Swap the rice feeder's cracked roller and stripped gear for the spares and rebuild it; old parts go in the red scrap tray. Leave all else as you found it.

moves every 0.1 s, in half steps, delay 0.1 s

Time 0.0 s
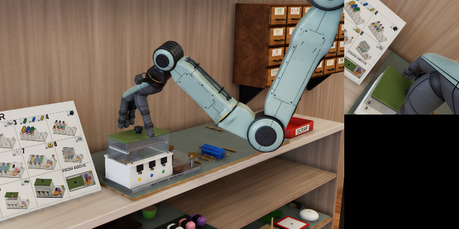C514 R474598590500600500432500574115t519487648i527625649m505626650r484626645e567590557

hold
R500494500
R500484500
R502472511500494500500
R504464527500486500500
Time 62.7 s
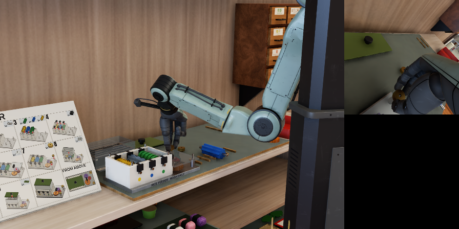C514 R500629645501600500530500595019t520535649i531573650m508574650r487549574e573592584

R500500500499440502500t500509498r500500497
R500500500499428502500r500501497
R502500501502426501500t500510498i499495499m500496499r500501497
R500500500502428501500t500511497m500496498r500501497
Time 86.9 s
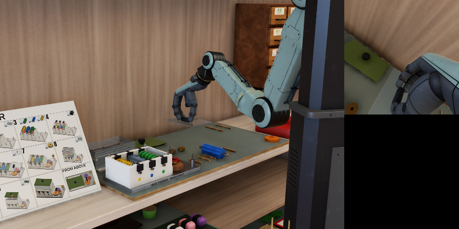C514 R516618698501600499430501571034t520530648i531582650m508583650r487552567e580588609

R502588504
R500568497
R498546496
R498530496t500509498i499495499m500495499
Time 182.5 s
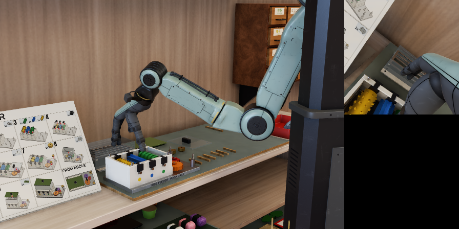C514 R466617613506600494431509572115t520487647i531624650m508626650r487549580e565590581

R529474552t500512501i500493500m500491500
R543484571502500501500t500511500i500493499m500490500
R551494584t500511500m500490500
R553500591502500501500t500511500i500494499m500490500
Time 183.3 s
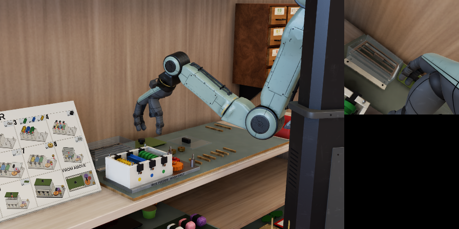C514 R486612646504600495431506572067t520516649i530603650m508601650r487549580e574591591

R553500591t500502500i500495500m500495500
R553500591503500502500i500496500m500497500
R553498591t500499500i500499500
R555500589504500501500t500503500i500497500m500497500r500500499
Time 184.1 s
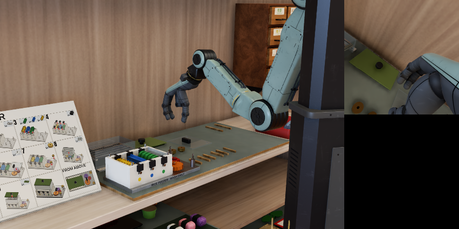C514 R508612685501600499430502571055t520519649i530593650m508592650r487548579e578589604

R539548566
R524568539503500500500
R510574514
R502558501
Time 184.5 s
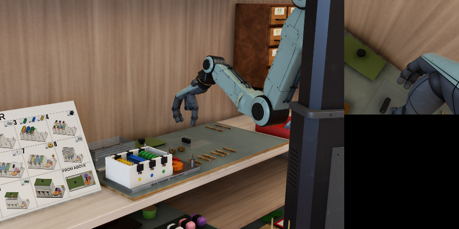C514 R516621699500600499429501571054t520520649i530593650m508592650r487548580e580588609

R500536497
R500516497
hold
R498500499
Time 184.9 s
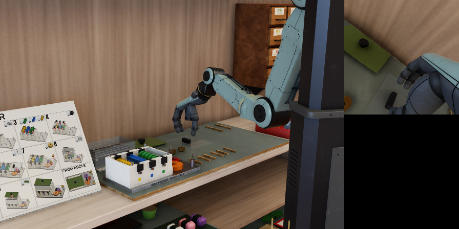C514 R517630700500600500430500571054t520520649i530593650m508592650r487548580e581589607

hold
hold
hold
R500510500
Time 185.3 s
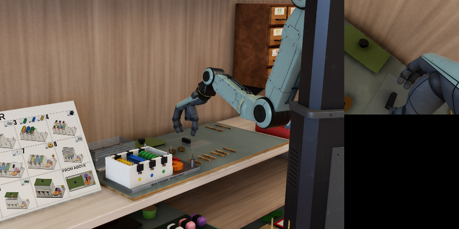C514 R516630700500600500430500571054t520520649i530593650m508592650r487548580e581589607

R501522498
R501530498
R500534500
R500526500
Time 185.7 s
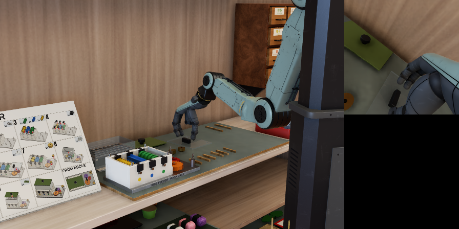C514 R516636699500600500430500571054t520520649i530593650m508592650r487548580e582589607

R500514500
hold
hold
Rt500501500i500498500m500499500
Rt500505500i500495500m500495500
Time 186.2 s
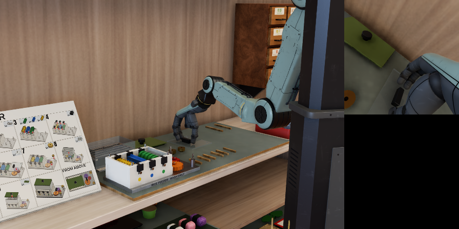C514 R516638700500600500430500571053t520520649i530592650m508592650r487548580e582589606

hold
Rt500504500i500495500m500495500
Rt500504500i500495500m500495500
Ri500495500m500495500
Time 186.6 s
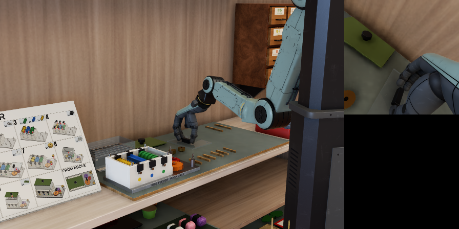C514 R516638700500600500430500571043t520524649i530587650m508587650r487548580e582589606

Rt499504500i500495500m500495500
Rt499504500i500495500m500495500
Rt500499500i501500500m500499500
Rt500504499i500498499m500499499r500500499
Rt501510498i499496498m500497498r500500496
Rt501513497i499494498m500495498
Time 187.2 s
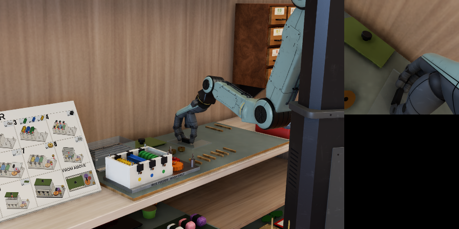C514 R516638700500600500430500571037t520526649i531582650m508582650r487548580e582589606

R500500500i499494499r500500496
Ri499493499m500494499r500500497
Rr500500497
Rt501511498r500500497
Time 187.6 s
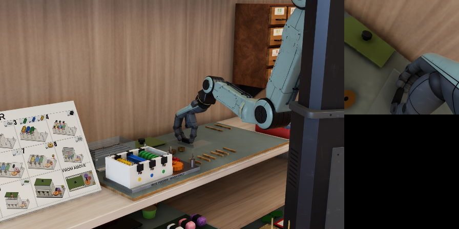C514 R516638700500600500430500571034t520529648i531582650m508581649r487548575e582589606

Rm500495498r500501497
R500498500t501512498i499494499r500501497
R500490500
R500474500r500501497
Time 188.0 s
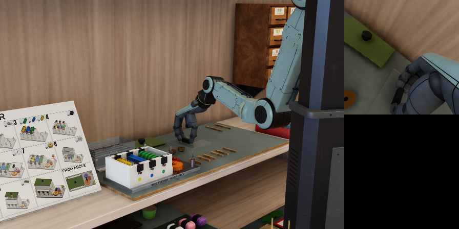C514 R516638700500600500430500571034t520528648i531581650m508581649r487549571e582589606

R500452497
R498436489
R492436463r499502499
R484448432
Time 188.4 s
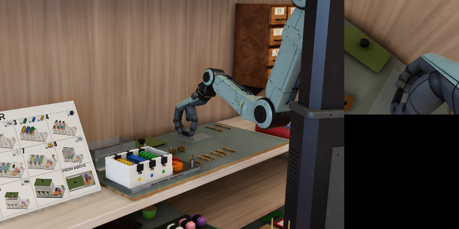C514 R516629699500600501430500571034t520528648i531582650m508581649r487550568e581589606

R480462413
R479472405
R477476401
R477478401
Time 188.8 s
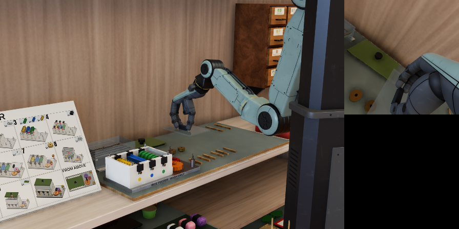C514 R512620681500600501430499571034t520528648i531582650m508581649r486552567e583592597

R478478402
R478478402498500499500
R478478402
R478478402
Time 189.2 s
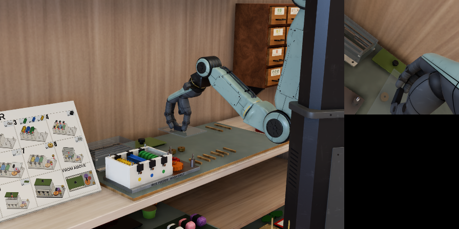C514 R507614660500600501430499571034t520528648i531582650m508581649r486552567e587594586

R478478402
R477480403500500500500
R478498406
R479520415
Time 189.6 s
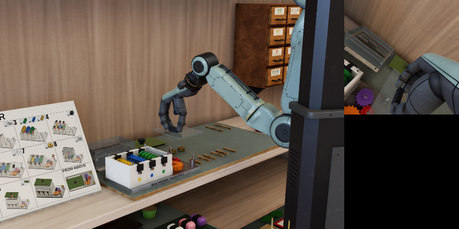C514 R502609638500600502430499572034t520528648i531582650m508581649r486552567e590595579

R489546443
R496562475
R497552493
R500532500
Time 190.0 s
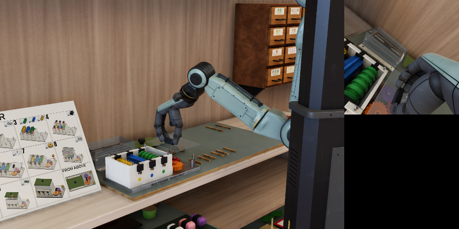C514 R500620625501600502430499571034t520528648i531582650m508581649r486552567e597596575

R500514500
hold
hold
hold
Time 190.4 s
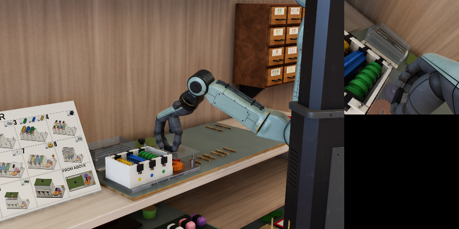C514 R499623625500600501430499571034t520528648i531582650m508581649r486552567e598596575

R500502497
R496504495
R496502495500498500500
hold
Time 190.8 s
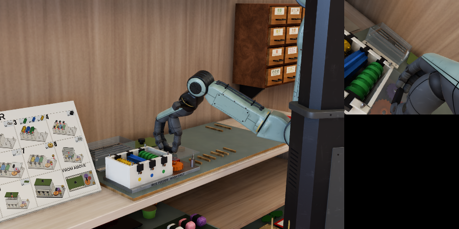C514 R499623624500600501430499571034t520528648i531582650m508581649r486552567e598596575

hold
hold
R500500500501500498500
hold
hold
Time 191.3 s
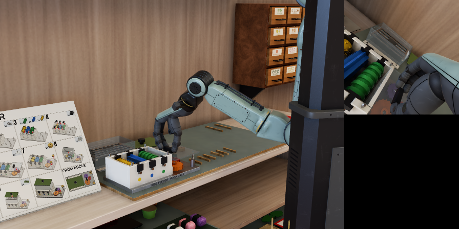C514 R499623624501600502429499571034t520528648i531582650m508581649r486552567e598596575

R500500500502500501500
R500502500
R500506500
R500510500
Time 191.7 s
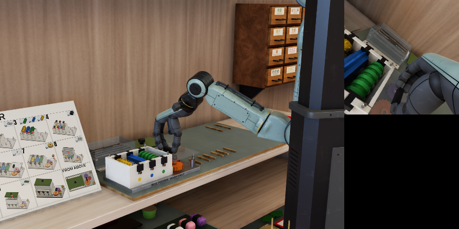C514 R499624624501600502429499571034t520528648i531582650m508581649r486552567e598596574

R500512500
R500512500
R500508500
hold
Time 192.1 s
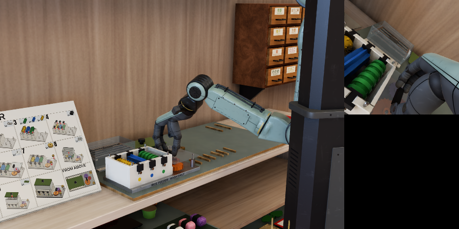C514 R499626624501600502429499571034t520528648i531582650m508581649r486552567e599596574

R500500500
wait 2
R502504501
R502510501
R500512500
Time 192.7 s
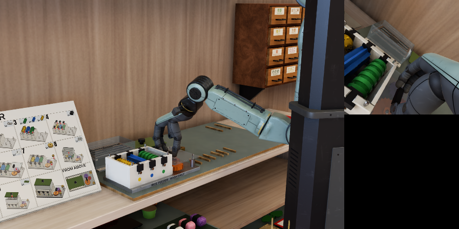C514 R499628625501600502429499571034t520528648i531582650m508581649r486552567e599596574

R500510500t501509499i499495499m500496499
Rt500503500i500498500m500499500
Rt500499500i500501500m500501500
hold
Rt500499500i500501500m500501500
Rt500499500i500501500m500501500
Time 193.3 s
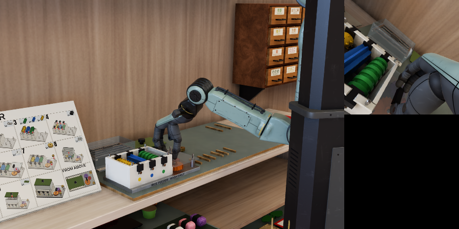C514 R499629625501600502429499571037t520527649i531583650m508582650r486552567e599596574

Rt500497500i500503500m500503500
Rt500494500i500508500m500508500r500498503
Rt500493500i500509500m500509500r501497507
Rt500496500i500506500r501497508
Rr500499507
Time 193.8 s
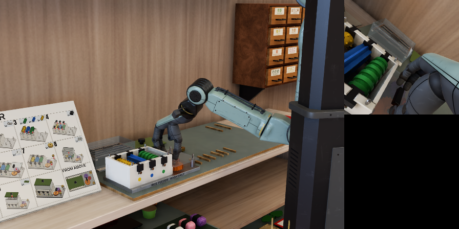C514 R499629625501600502429499571050t520521649i531591650m508590650r486550571e600596574

Rr500500505
hold
Rr500500502
hold
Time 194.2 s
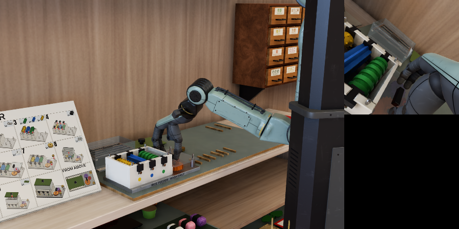C514 R499629625501600502429499571054t520520649i531593650m508593650r487549579e600596574

hold
R500488500
R500474500
R500456500
R500442503t500502500i500498500m500498500
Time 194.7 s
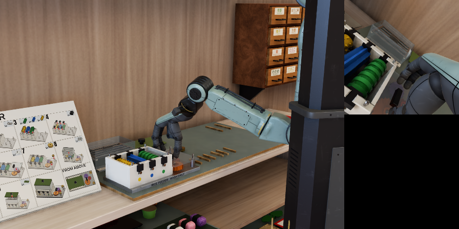C514 R499626625500600502429499571054t520520649i531593650m508593650r486549579e599596574

R501438520498490499500t500505500i500494500m500495500
R503444541498480499500
R505470562498472499500t500504500i500494500m500495500
R506496575498466499500t500504500m500496500
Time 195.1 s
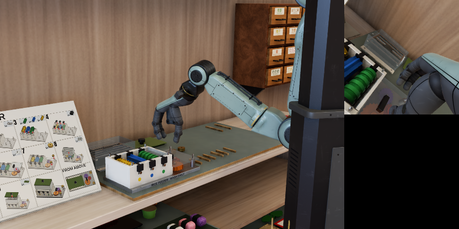C514 R499614629500600502424499565046t520523649i531588650m508589650r486549579e593596577

R507508578500464500500t500502500m500499500
R507508578500464500500t500507499i499496499m500497499r500500498
R507508578500464500500t500501500i500500499m500499500r500499500
R508508579500464500500i500501500r500500501
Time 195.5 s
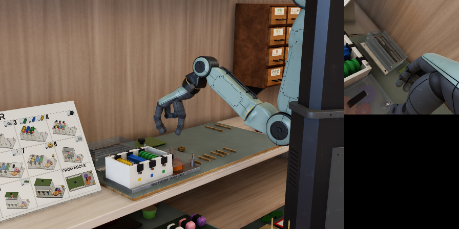C514 R500614646501600501409500542038t520528649i531584650m508585650r486549579e587594585

R509518577500464500500
R507530573500468500500
R505552552500478500500
R503566527500488500500
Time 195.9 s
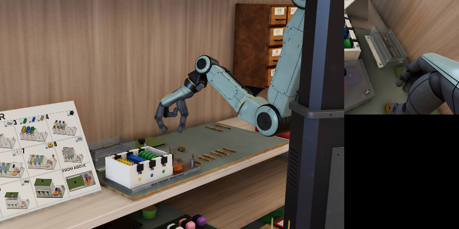C514 R502620664500600500401500514038t520528649i531585650m508584650r486549580e580591600

R501556508500494500500
R500534500
R501516498
hold
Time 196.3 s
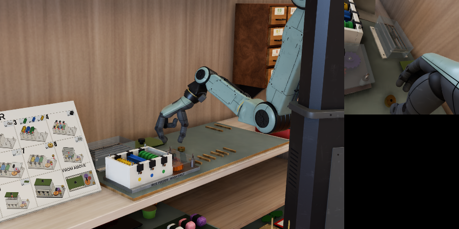C514 R502630666500600500400500510038t520528649i531585650m508584650r486549580e581591600

hold
hold
R498510499
R497524500
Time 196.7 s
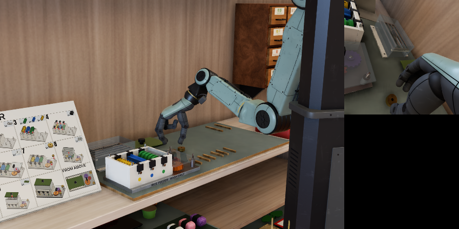C514 R502631666500600500401500510038t520528649i531585650m508584650r486549580e581591600

R499534502
R500538500t500502500i500498500m500498500
R500528500t500505500i500495500m500495500
R500516500i500495500
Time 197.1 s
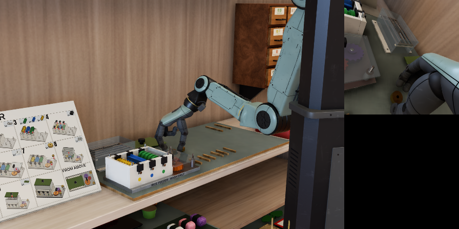C514 R502639666500600500401500510034t520530649i531583650m508582650r486549580e582591599

Rt500504500i500495500m500495500
Rt500504500i500495500m500495500
Rt499504500i500495500m500495500
Rt499504500i500494500m500495500
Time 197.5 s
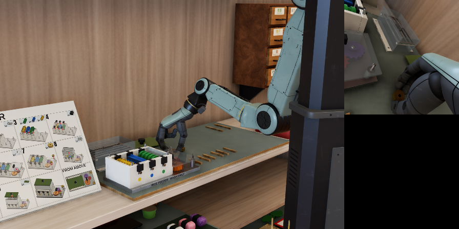C514 R502639666500600500401500510024t520534649i531577650m508577650r486549580e582591599

Rt500499500i500497500m500495500
Rt500502500m500499500
Rt501507498i499498499m500499499r500500499
Rt501512497i499496498m500498498r500500496
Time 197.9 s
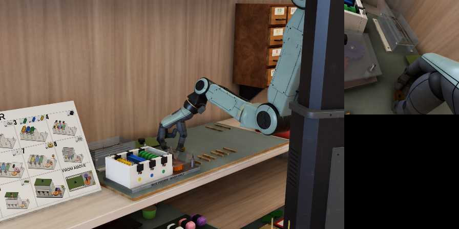C514 R502639666500600500401500510021t519534649i531574650m508574650r486549580e582591599

Rt501509498
Rr500500496
Rm500497499r500500497
Rt500508498r500500497
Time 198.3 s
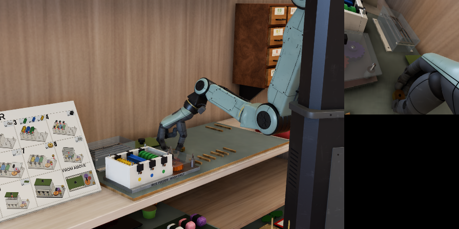C514 R502639666500600500401500510019t520536649i531575650m508574649r486549575e582591599

R500498500i500495499r500501497
R500488500m500496499r500501497
R500476500t501509498r500501497
R500454500i499495499r500501497
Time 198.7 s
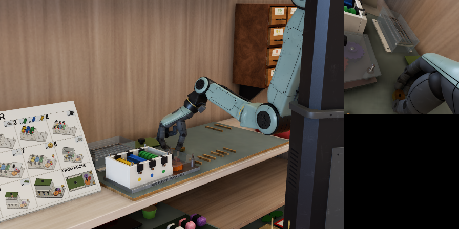C514 R502637666500600500401500510019t519536649i531575650m508574650r486550571e582591599

R500432497
R500424490500492500500r500501498
R498430482500480500500t501510497i499494498m500495498r500501498
R497458473498472499500
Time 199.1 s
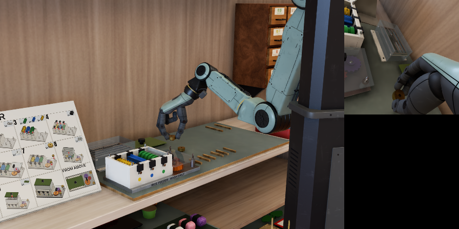C514 R502623665500600501400500506019t519536649i531575650m508574650r486551568e581591600

R496486468498466499500
R496500463498464499500
R496502463498464499500
R498502464498464499500
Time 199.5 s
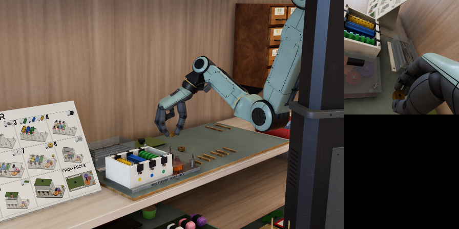C514 R501620658500600501402500480019t519536648i531574650m508574650r486552567e578590602

R497502466500464500500
R497502466500464500500
R497502466498466499500
R496504468498470499500
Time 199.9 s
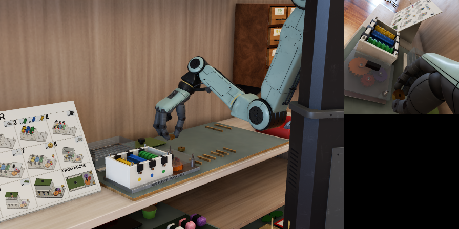C514 R501620650500600501411501454019t519536648i531574650m508574650r486552567e576589603

R497508473498474499500
R499514484498482499500
R499520494
R500514500
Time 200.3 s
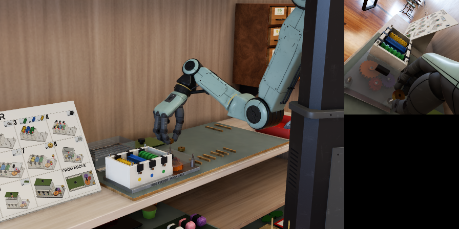C514 R500624645501600501420501440019t519536648i531574650m508574650r486552567e574588604

R501504498499500502500
hold
hold
R500504503
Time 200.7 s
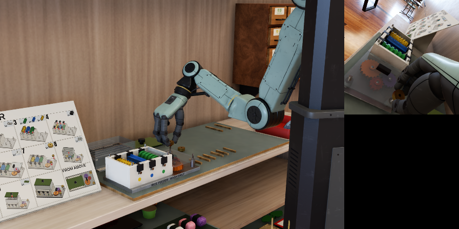C514 R500624645500600500420500440019t519536648i531574650m508574650r486552567e574588604

R502508504
R503512502500500497500
R502514501
R498512499500500500500
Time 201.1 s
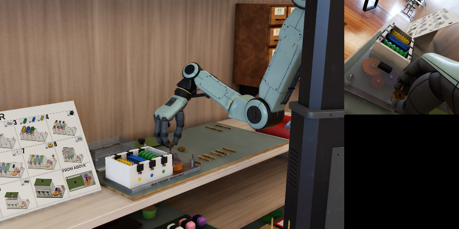C514 R501626645501600500420501440019t520536648i531574650m508574650r486552567e575588604

R500508500
R500504500
hold
hold
R500502500500516500500
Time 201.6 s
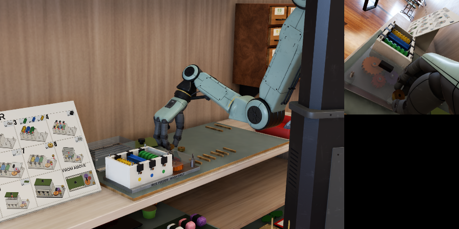C514 R500628645501600500420501440019t520536648i531574650m508573649r486552567e575588603

R500502500500532500500
R500500500500538500500
R500502500502538501500
R500502500502538501500
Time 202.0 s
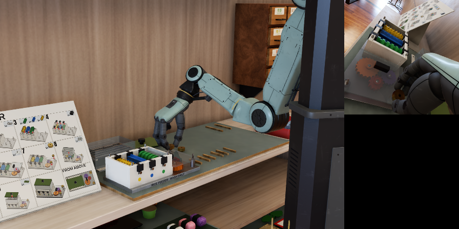C514 R500628645501600500410501456019t519536648i531574650m508573649r486552567e578590599

R500500500500536500500
R500502500500536500500
R500502500500538500500
R500500500502538501500
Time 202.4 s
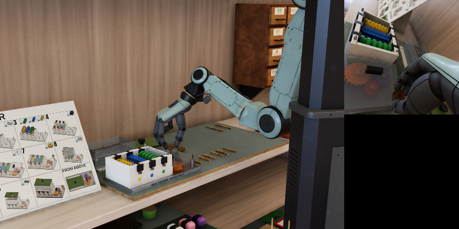C514 R500628645501600499401501483019t519536648i531574650m508573649r486552567e583593593

R500500500502536501500t502511498
R500502500500536500500
R500502500500538500500
R500500500500538500500
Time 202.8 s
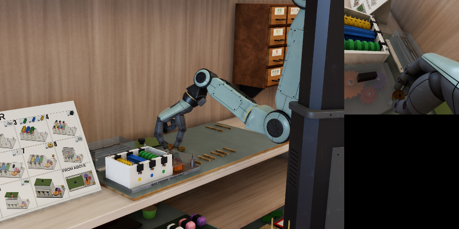C514 R500628645500600499401500512019t520536649i531574650m508573649r486552567e587594587

R500502500500536500500
R500502500503536500500
R500502500503534500500t502508498i499496499m500497499
R500500500500522500500t500503500i500499500m500499500
